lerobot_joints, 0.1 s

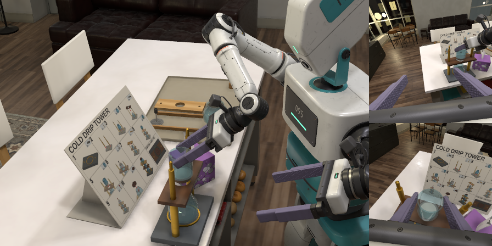R joints 126 5 -107 113 -105 93 123, 485 -36 246, 75 -25 -62, -32 -95 0, 68. L joints 13 52 55 135 -76 99 4, 356 318 349, 74 -52 -42, -58 -82 0, 128. Torso joints 392. Base. Camera 707 1114 1055, -17 -84 -52, -97 23 -4
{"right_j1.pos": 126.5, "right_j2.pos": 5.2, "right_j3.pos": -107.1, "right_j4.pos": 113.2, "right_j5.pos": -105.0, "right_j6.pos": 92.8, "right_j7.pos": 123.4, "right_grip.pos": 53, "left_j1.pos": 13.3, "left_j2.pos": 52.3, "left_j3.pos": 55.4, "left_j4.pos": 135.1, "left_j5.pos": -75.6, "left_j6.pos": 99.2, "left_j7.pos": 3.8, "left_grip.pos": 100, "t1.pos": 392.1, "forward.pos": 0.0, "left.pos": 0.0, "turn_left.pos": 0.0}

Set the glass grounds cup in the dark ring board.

{"right_j1.pos": 126.2, "right_j2.pos": 5.1, "right_j3.pos": -107.4, "right_j4.pos": 113.4, "right_j5.pos": -105.4, "right_j6.pos": 92.8, "right_j7.pos": 123.9, "right_grip.pos": 49, "left_j1.pos": 13.3, "left_j2.pos": 52.3, "left_j3.pos": 55.4, "left_j4.pos": 135.1, "left_j5.pos": -75.6, "left_j6.pos": 99.2, "left_j7.pos": 3.8, "left_grip.pos": 100, "t1.pos": 392.1, "forward.pos": 0.0, "left.pos": 0.0, "turn_left.pos": 0.0}
